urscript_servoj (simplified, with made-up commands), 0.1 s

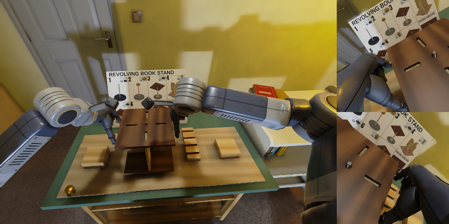R joints 28 96 -83 100 60 -85 73, 522 -60 205, 1 -1 -100, 100 0 1, 61, tips 14 -5 125, 15 98 125, 6 43 72, -10 41 64, -21 39 58. L joints 50 73 -66 109 58 -85 52, 510 158 204, 1 -21 -98, -100 0 -1, 61, tips 15 5 125, 15 -99 126, 6 -44 73, -10 -40 65, -21 -39 59. Torso joints 535. Base. Camera 119 -5 606, 76 -5 -64, -7 -100 0
right: servoj([0.4822, 1.6676, -1.4421, 1.7482, 1.0555, -1.4850, 1.2711])
right: rq_move(94)
right: set_thumb([0.014, -0.005, 0.125])
right: set_index([0.015, 0.098, 0.125])
right: set_middle([0.006, 0.043, 0.072])
right: set_ring([-0.010, 0.041, 0.064])
right: set_little([-0.021, 0.039, 0.058])
left: servoj([0.8737, 1.2750, -1.1466, 1.9090, 1.0041, -1.4854, 0.9126])
left: rq_move(92)
left: set_thumb([0.015, 0.005, 0.125])
left: set_index([0.015, -0.099, 0.126])
left: set_middle([0.006, -0.044, 0.073])
left: set_ring([-0.010, -0.040, 0.065])
left: set_little([-0.021, -0.039, 0.059])
set_torso([0.535])
set_base([0.000, 0.000, 0.0000])

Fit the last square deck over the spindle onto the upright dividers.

right: servoj([0.4976, 1.7003, -1.4029, 1.7321, 1.1127, -1.4836, 1.2354])
right: rq_move(83)
right: set_thumb([0.015, -0.007, 0.125])
right: set_index([0.015, 0.100, 0.125])
right: set_middle([0.006, 0.043, 0.074])
right: set_ring([-0.010, 0.041, 0.066])
right: set_little([-0.021, 0.039, 0.059])
left: servoj([0.8577, 1.3132, -1.0935, 1.8879, 1.0574, -1.5215, 0.9197])
left: rq_move(88)
left: set_thumb([0.015, 0.008, 0.124])
left: set_index([0.015, -0.101, 0.125])
left: set_middle([0.006, -0.044, 0.074])
left: set_little([-0.021, -0.039, 0.060])
